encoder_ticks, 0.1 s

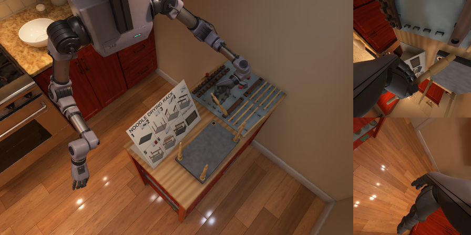R joints -17 23 97 -5 -69 0, 300 -495 46, -40 -46 -79, 91 -8 -41, 96, tips 15 -12 123, 26 105 124, 5 106 125, -16 106 122, -40 102 103. L joints 1 43 85 106 -91 154, 417 330 170, 58 -80 -15, 73 42 54, 10, tips 16 -35 124, 22 -60 126, 5 -59 125, -12 -43 56, -28 -40 51. Torso joints 692. Base. Camera 865 -268 1204, -42 29 -86, 57 82 0
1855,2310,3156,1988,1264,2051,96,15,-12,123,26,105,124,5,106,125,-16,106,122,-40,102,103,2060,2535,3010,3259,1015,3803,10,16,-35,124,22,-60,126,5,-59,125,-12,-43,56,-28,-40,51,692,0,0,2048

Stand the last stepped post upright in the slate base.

1855,2310,3156,1989,1264,2051,96,15,-12,123,26,105,124,5,106,125,-16,106,122,-40,102,103,2073,2518,2975,3312,1018,3851,0,19,-62,112,21,-42,119,5,-46,119,-12,-43,56,-28,-40,51,692,0,0,2048
